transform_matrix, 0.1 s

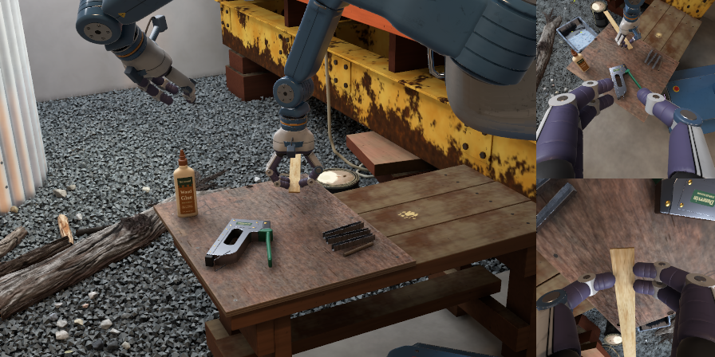R 563 -332 82, 3 0 -100, 95 32 3, 19, tips 0 -21 130, 12 16 131, -12 16 131. L 651 6 399, -16 -65 -74, -97 22 1, 29, tips 0 24 146, 12 -23 147, -12 -23 147. Camera 13 1125 785, 36 -84 -40, -93 -37 -4
right matrix: -0.323 0.946 0.030 0.563 0.946 0.323 -0.002 -0.332 -0.012 0.028 -1.000 0.082; gripper: 0.019; thumb: 0.000 -0.021 0.130; index: 0.012 0.016 0.131; middle: -0.012 0.016 0.131
left matrix: -0.160 -0.975 -0.156 0.651 -0.722 0.223 -0.654 0.006 0.673 0.008 -0.740 0.399; gripper: 0.029; thumb: 0.000 0.024 0.146; index: 0.012 -0.023 0.147; middle: -0.012 -0.023 0.147

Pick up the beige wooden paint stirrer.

right matrix: -0.119 0.989 0.089 0.582 0.993 0.121 -0.008 -0.319 -0.019 0.088 -0.996 0.137; gripper: 0.005; thumb: 0.000 -0.012 0.126; index: 0.012 0.009 0.129; middle: -0.012 0.009 0.128
left matrix: -0.160 -0.975 -0.155 0.651 -0.722 0.223 -0.655 0.007 0.673 0.007 -0.740 0.399; gripper: 0.030
